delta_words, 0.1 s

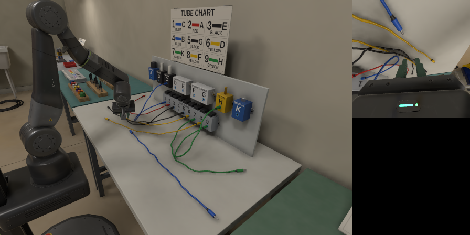R -281 485 971, -17 82 55, -96 1 -29, 22. Base. Camera 1422, 1 45 89, 100 -1 0

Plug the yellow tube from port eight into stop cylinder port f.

R left 34 down 5 away 24 ccw 9 B500500500
